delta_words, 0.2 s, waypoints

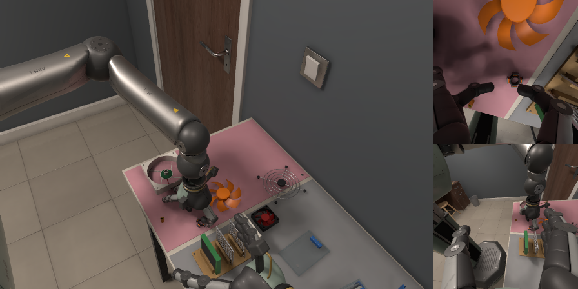R 6 568 278, -64 33 69, 75 7 66, 126, tips 0 -75 145, 23 74 147, 0 74 147, -23 74 147. L -41 823 506, 1 100 0, 77 0 -63, 37, tips 0 28 129, 23 -103 129, 0 -26 131, -23 -103 129. Camera 846, 1 72 69, 100 -2 0

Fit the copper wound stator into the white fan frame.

R down 1 away 1 tipaway 0 L right 10 near 6 ccw 3 close 1t500499500i500500500m500500500r500500500
